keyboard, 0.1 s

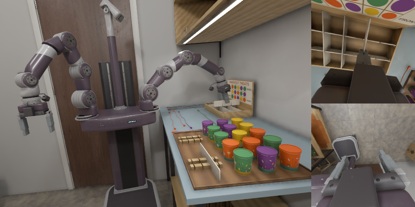R -540 217 677, 0 100 0, -99 0 -17, 94. L 492 253 1129, 27 96 1, 6 -1 -100, 2. Base. Camera 347, -2 20 98, 100 8 0

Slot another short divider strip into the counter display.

L> w1 x2
